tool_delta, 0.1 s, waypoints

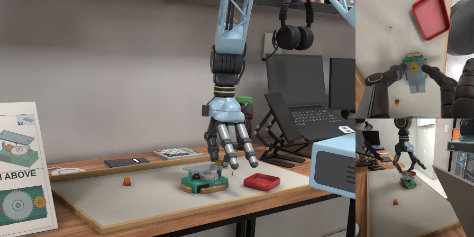R 137 320 1300, 0 100 0, 43 0 -90, 35, tips 0 -31 176, 30 123 158, 0 28 178, -30 123 158. Base. Camera 422, 1 16 99, 100 -5 0

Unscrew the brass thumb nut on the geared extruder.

R499500499500500500488t500508500i500502499m500495500r500502499 B500500500
